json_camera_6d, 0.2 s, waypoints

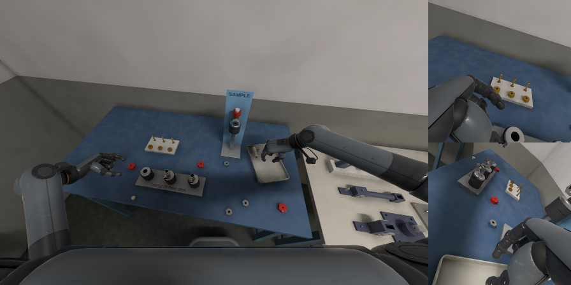R 259 77 671, 0 61 79, -95 -25 19, 15, tips 17 24 124, 25 67 125, 6 44 74, -13 40 67. L -396 100 598, 74 32 59, 28 65 -71, 35, tips 17 -11 124, 27 -81 125, 6 -44 75, -13 -40 67. Base. Head 0 52. Camera 696, 0 -62 -79
{"right": {"position": [0.259, 0.077, 0.671], "rotation": [-0.310, 0.754, -0.579, -0.951, -0.248, 0.187], "gripper": 0.015, "thumb": [0.017, 0.024, 0.124], "index": [0.025, 0.067, 0.125], "middle": [0.006, 0.044, 0.074], "ring": [-0.013, 0.040, 0.067]}, "left": {"position": [-0.396, 0.100, 0.598], "rotation": [0.608, -0.691, -0.390, 0.282, 0.648, -0.707], "gripper": 0.035, "thumb": [0.017, -0.011, 0.124], "index": [0.027, -0.081, 0.125], "middle": [0.006, -0.044, 0.075], "ring": [-0.013, -0.040, 0.067]}, "base": [0.000, 0.000, 0.000], "head": [0.000, 0.907]}

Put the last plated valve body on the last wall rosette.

{"right": {"position": [0.274, 0.045, 0.713], "rotation": [-0.218, 0.768, -0.602, -0.976, -0.174, 0.132], "gripper": 0.015, "thumb": [0.017, 0.025, 0.124], "index": [0.025, 0.069, 0.125], "middle": [0.006, 0.044, 0.074], "ring": [-0.013, 0.040, 0.067]}, "left": {"position": [-0.396, 0.100, 0.598], "rotation": [0.609, -0.691, -0.390, 0.282, 0.647, -0.708], "gripper": 0.034, "thumb": [0.017, -0.012, 0.124], "index": [0.027, -0.081, 0.125], "middle": [0.006, -0.043, 0.075], "ring": [-0.013, -0.041, 0.066]}, "base": [0.000, 0.000, 0.000], "head": [-0.001, 0.907]}
